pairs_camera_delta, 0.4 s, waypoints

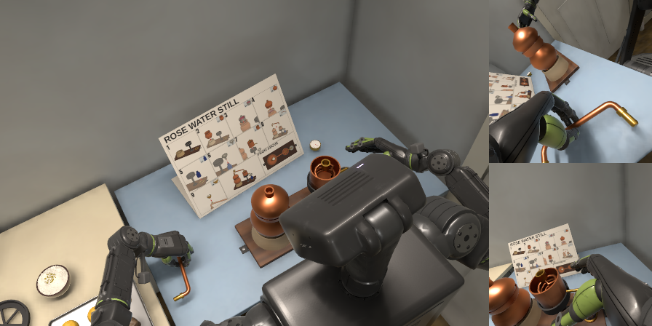R 312 4 1267, -76 49 42, -23 -82 53, 96, tips 15 -12 123, 21 104 125, 4 106 125, -12 107 121, -28 104 102. L -183 286 1324, 9 57 81, -93 35 -14, 6, tips 15 -34 124, 24 -55 125, 5 -56 125, -9 -41 58, -21 -40 53. Base. Camera 1274, -9 -58 -81

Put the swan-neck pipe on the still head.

R: position x=+0 y=+0 z=+0 rotation rx=+0.0 ry=-0.1 rz=-0.3 thumb thumb_x=+0 thumb_y=+1 thumb_z=+0 index index_x=+0 index_y=+1 index_z=+0 middle middle_x=+0 middle_y=-1 middle_z=+0 little little_x=+0 little_y=-1 little_z=+1 | L: position x=+3 y=-6 z=-6 rotation rx=+1.9 ry=-0.4 rz=-1.8 grip=-6 thumb thumb_x=+2 thumb_y=-22 thumb_z=-8 index index_x=-3 index_y=+11 index_z=-4 middle middle_x=+0 middle_y=+9 middle_z=-5 ring ring_x=+0 ring_y=+0 ring_z=+0 little little_x=+0 little_y=-1 little_z=-2 | base forward=+0 left=+0 turn_left=+0.0
